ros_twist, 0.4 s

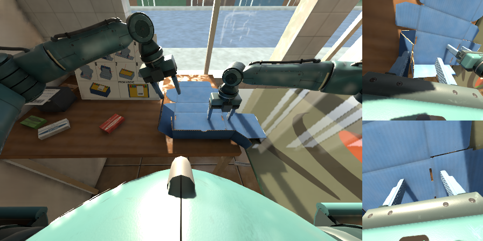R 480 -171 15, 2 0 -100, 0 -100 0, 79. L 488 44 142, -1 -30 -95, 0 -95 30, 60. Base. Head 0 49. Camera 105 1 417, 66 0 -75, 0 -100 0

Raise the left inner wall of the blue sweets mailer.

right_twist: {linear: {x: 0.000, y: 0.000, z: 0.000}, angular: {x: 0.00, y: 0.00, z: 0.00}}
right_gripper: {position: 0.079}
left_twist: {linear: {x: 0.000, y: -0.116, z: 0.006}, angular: {x: -0.45, y: 0.01, z: 0.00}}
left_gripper: {position: 0.044}
cmd_vel: {linear: {x: 0.000, y: 0.000}, angular: {z: 0.000}}
head: {pan: 0.00, tilt: 0.00}
